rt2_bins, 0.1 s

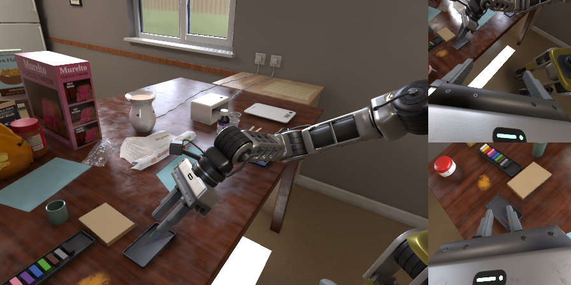R 596 -221 67, 70 15 -70, 20 -98 0, 30. L 418 88 250, -12 -78 -62, -96 25 -12, 110. Camera 601 158 447, -23 -85 -47, -97 23 6

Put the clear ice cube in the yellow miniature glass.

0 134 129 122 129 128 118 218 128 128 128 128 128 128 0
